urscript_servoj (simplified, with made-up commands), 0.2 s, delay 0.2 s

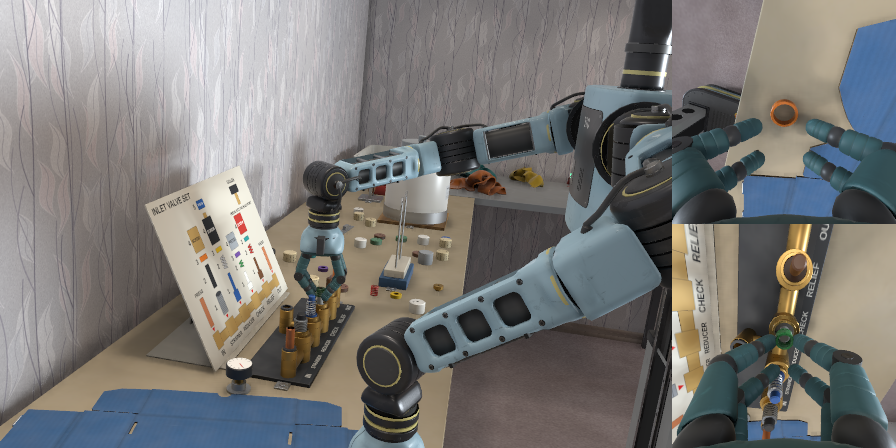R joints 71 15 -84 62 -108 83 38, 551 -80 898, -1 -2 -100, -99 -17 1, 15, tips 19 -15 131, 19 16 132, -19 12 130, -19 -12 130. L joints 83 87 -122 104 -101 52 40, 339 454 825, 0 0 -100, 94 34 0, 38, tips 19 27 111, 19 -27 112, -19 -27 111, -19 27 111. Torso joints 768. Base. Camera 281 1087 1348, 20 -95 -25, -97 -22 7
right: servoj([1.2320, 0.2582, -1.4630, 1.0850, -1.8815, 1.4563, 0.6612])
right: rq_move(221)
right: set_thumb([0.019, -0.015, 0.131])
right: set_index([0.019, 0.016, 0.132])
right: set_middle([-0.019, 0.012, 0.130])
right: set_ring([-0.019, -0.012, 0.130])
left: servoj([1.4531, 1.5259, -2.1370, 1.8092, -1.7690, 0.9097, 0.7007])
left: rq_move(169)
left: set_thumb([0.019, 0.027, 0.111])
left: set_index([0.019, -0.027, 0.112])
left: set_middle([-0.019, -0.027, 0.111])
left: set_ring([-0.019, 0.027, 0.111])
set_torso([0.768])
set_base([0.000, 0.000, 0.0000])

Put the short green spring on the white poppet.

right: servoj([1.2141, 0.2470, -1.4712, 1.0576, -1.8901, 1.4307, 0.6503])
right: rq_move(255)
right: set_thumb([0.019, -0.008, 0.129])
right: set_index([0.019, 0.006, 0.128])
right: set_middle([-0.019, 0.008, 0.128])
right: set_ring([-0.019, -0.008, 0.128])
left: rq_move(168)
left: set_index([0.019, -0.027, 0.111])
left: set_ring([-0.019, 0.027, 0.112])
